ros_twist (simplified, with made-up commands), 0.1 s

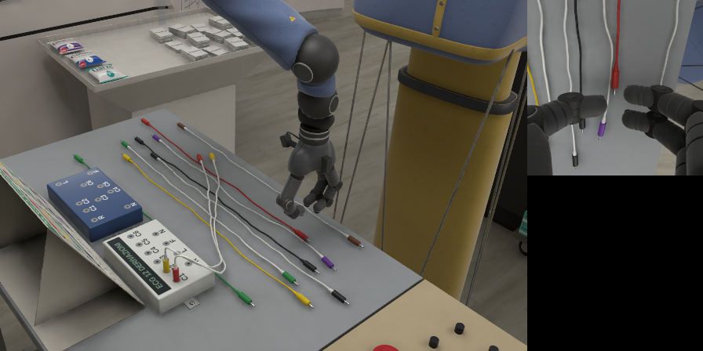R 519 -6 77, 1 -1 -100, -99 14 -1, 16, tips 0 -20 159, 15 18 160, -15 19 159. Base. Camera 1382 607 836, -64 -55 -54, -67 75 3

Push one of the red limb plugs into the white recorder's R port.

twist: {linear: {x: -0.008, y: -0.058, z: -0.155}, angular: {x: 0.00, y: 0.00, z: 0.00}}
gripper: {position: 0.016}
thumb: {thumb_x: 0.000, thumb_y: 0.000, thumb_z: 0.000}
index: {index_x: 0.000, index_y: 0.000, index_z: 0.000}
middle: {middle_x: 0.000, middle_y: 0.000, middle_z: 0.000}
cmd_vel: {linear: {x: 0.000, y: 0.000}, angular: {z: 0.00}}
